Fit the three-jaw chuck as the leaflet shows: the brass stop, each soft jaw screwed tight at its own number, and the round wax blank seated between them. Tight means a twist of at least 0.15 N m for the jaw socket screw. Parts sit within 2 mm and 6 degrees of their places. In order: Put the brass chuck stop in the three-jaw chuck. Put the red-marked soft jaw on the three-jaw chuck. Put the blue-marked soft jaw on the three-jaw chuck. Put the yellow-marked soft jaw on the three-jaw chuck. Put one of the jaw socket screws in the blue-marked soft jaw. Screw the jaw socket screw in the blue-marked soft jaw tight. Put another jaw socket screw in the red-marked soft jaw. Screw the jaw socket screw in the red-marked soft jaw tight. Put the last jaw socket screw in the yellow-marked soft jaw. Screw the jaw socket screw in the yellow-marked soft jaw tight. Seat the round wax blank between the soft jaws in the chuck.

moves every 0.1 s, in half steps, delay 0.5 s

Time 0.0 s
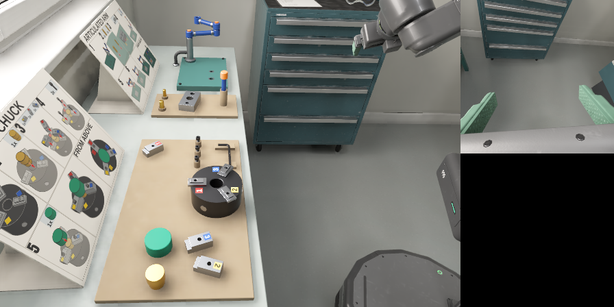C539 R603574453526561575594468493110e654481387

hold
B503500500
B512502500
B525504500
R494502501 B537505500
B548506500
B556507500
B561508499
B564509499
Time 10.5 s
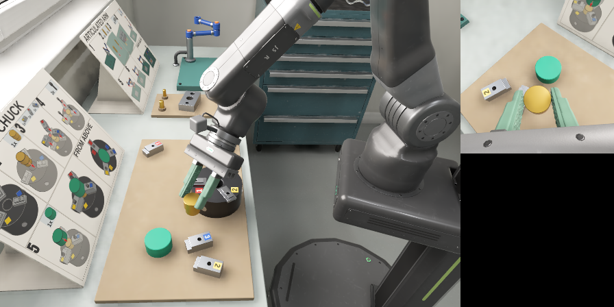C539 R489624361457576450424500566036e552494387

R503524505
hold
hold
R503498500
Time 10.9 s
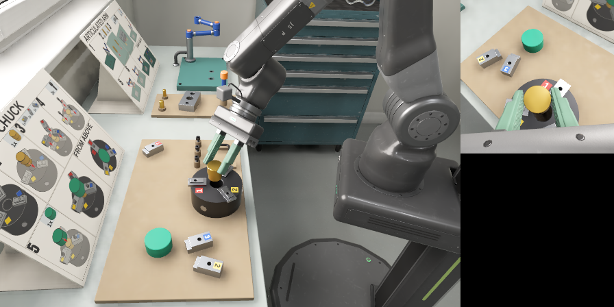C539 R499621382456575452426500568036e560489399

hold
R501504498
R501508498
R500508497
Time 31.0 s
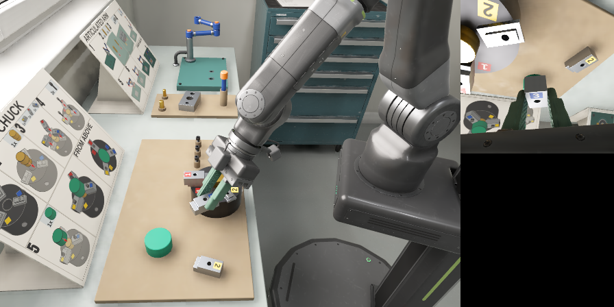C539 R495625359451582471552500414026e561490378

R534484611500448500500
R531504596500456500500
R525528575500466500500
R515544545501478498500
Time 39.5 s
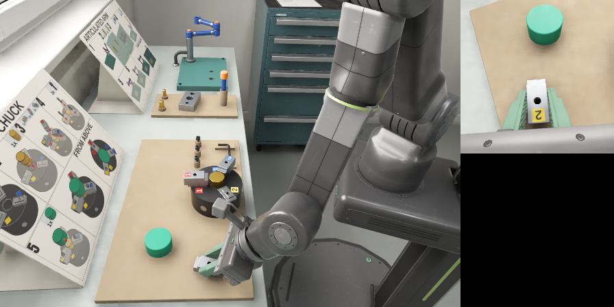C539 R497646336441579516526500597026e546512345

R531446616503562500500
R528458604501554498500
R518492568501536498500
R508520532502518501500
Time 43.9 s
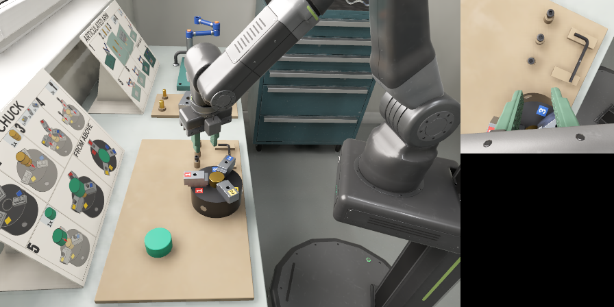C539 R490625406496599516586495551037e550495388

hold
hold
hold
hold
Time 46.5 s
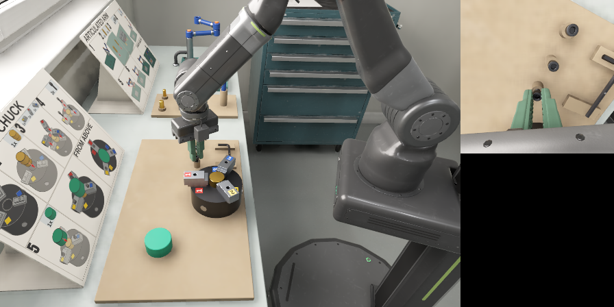C539 R485642413500600500584500554011e534507396

R545426462500464500500
R563426446500448500500
R574432439500440500500
R571440439500440500500
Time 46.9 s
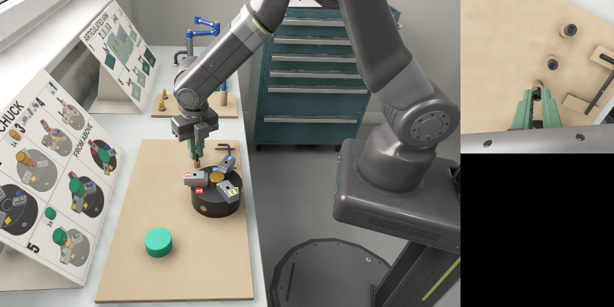C539 R485638413500600500584500554011e536506396

R563452446498448499500
R544484464498466499500
R522512482498482499500
R508518493
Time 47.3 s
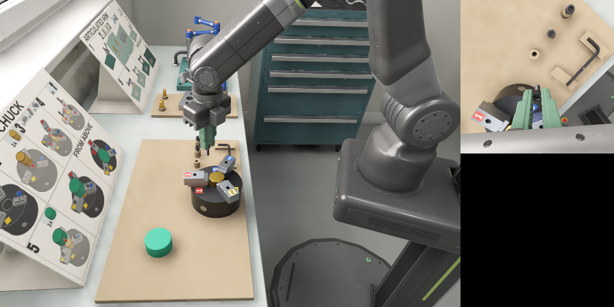C539 R495623404500600501565500576011e551495392

hold
R502500501500500500500
hold
hold
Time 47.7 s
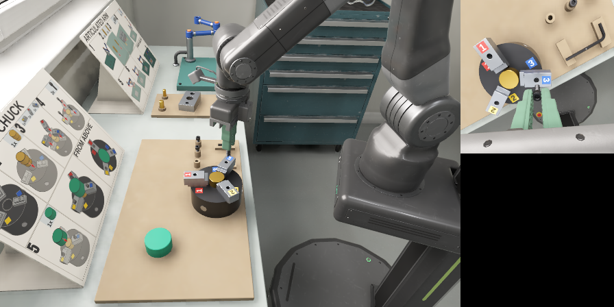C539 R507617394499600500537500593011e566487388

R499502502
R495506503
R493508505
R495508503
R499508502
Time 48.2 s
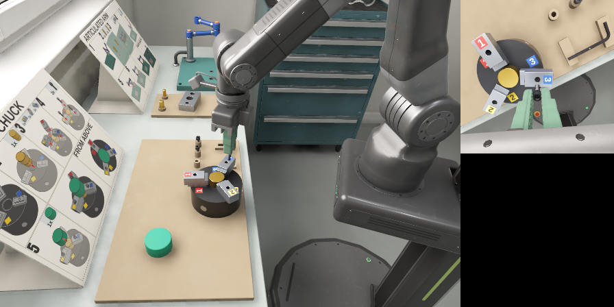C539 R507618394500600500536500593011e565488387

R502510501
R502510501
R502510501
R503510500
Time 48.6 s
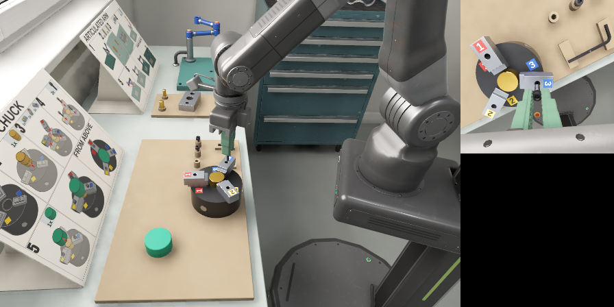C539 R506620395500600500536500593011e563488387

R503510500
R503510500
R502510501
R500512500
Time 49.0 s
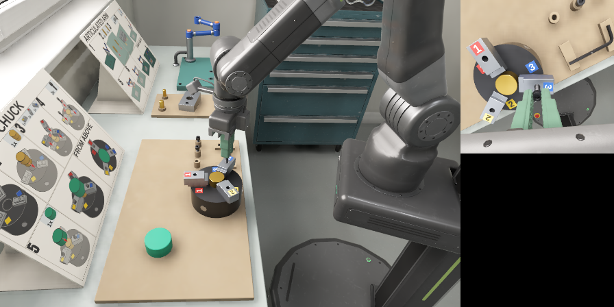C539 R505622395500600500536500593011e561489387

R500512500
R503508500
hold
R502500501
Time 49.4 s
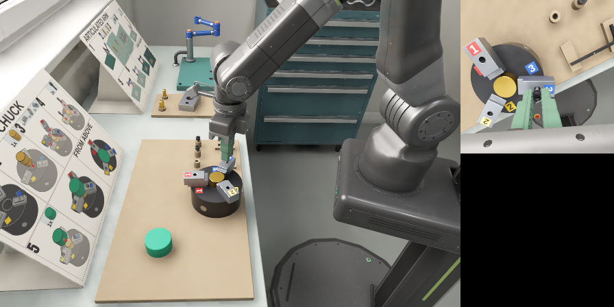C539 R506624395500600500536500593011e559490387

hold
hold
R503500500500546500500
R501500498500592500500
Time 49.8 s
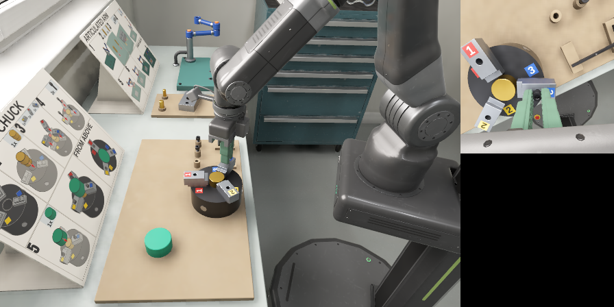C539 R505626395500600500536500593011e557491387

R503500500500612500500
R503500500500612500500
R502500501500614500500
R502500501500614500500
R503500500500614500500
R503500500500612500500
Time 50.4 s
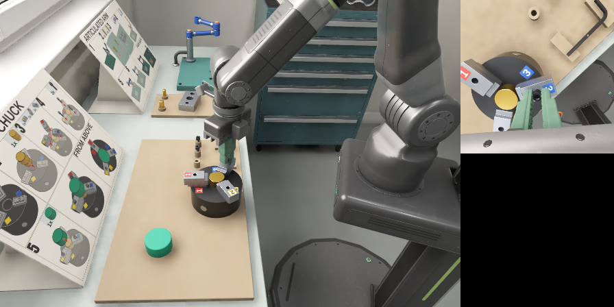C539 R505626395500600500572500570011e557491387

R503500500500612500500
R503500500500614500500
R503500500500614500500
R503500500500614500500
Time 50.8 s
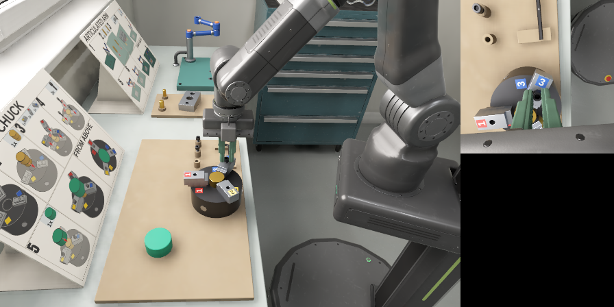C539 R505626395500600500600500493011e557491387

R503500500500614500500
R503500500500612500500
R503500500500612500500
R503500500500614500500
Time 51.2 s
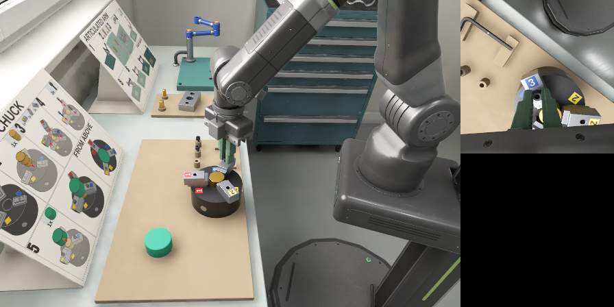C539 R505626395500600500562500421011e557491386

R503500500499614502500
R503500500499614502500
R503500500500614500500
R503500500500612500500
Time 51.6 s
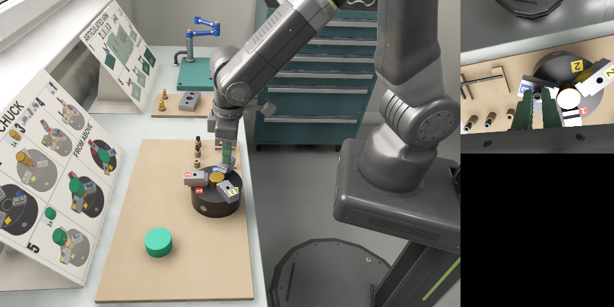C539 R505627395500600500483500401011e557491386

R503500500500612500500
R503500500500614500500
R503500500499614502500
R501500498499614502500
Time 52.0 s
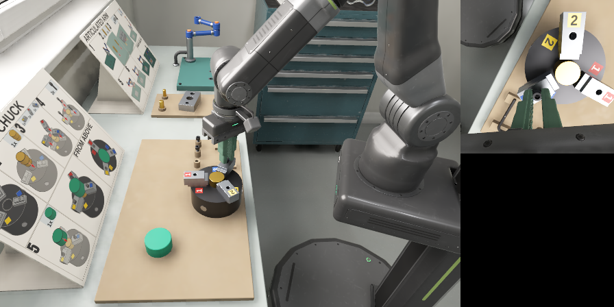C539 R505627395500600500415500447011e557491387

R501500498500614500500
R501500498500606500500
R503500500500566500500
R503500500499524502500
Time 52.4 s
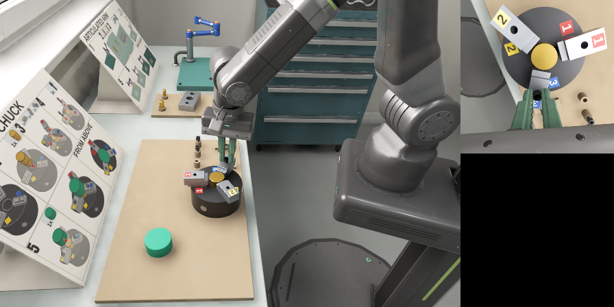C539 R505627395500600500404500527011e557491386

hold
R501500498500500500500
hold
hold
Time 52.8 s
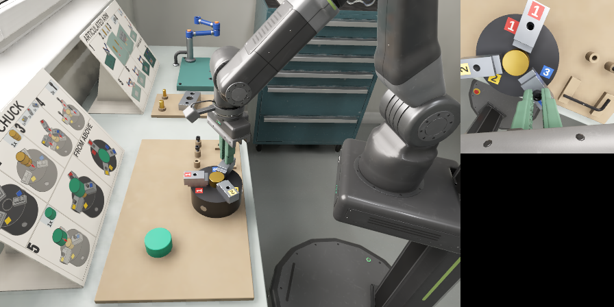C539 R505627395500600500451500587011e557491386

R501500498500498500510
hold
hold
hold
